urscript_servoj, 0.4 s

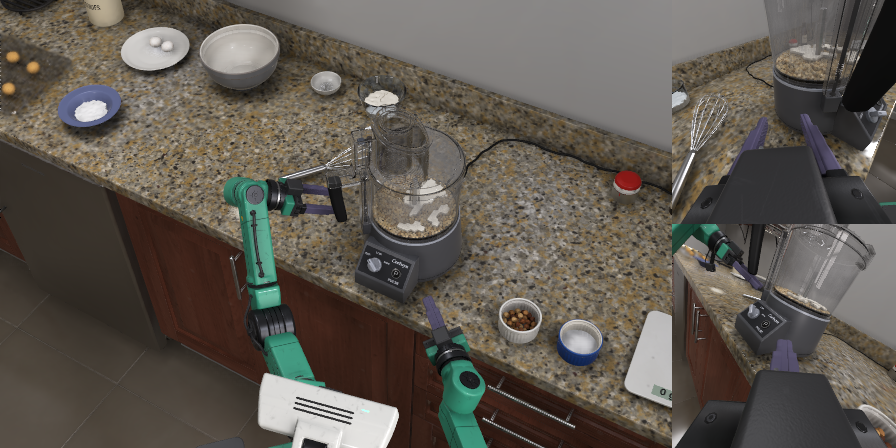R joints 93 -9 -95 81 22 0 54, 365 385 94, 2 100 -9, 95 1 31, 0. L joints 146 105 -65 64 86 -104 -42, 244 697 117, 92 0 -40, 0 -100 0, 48. Torso joints 562. Camera -26 -650 1611, 13 65 -75, 97 -24 -4
servoj([1.6317, -0.1493, -1.6612, 1.4192, 0.3853, -0.0083, 0.9457]) # right
rq_move(255) # right
servoj([2.5413, 1.8410, -1.1373, 1.1142, 1.4997, -1.8162, -0.7258]) # left
rq_move(102) # left
set_torso([0.562])

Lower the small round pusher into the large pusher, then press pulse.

rq_move(251) # right
servoj([2.5751, 2.1665, -1.2479, 1.6358, 1.7189, -1.6627, -0.4996]) # left
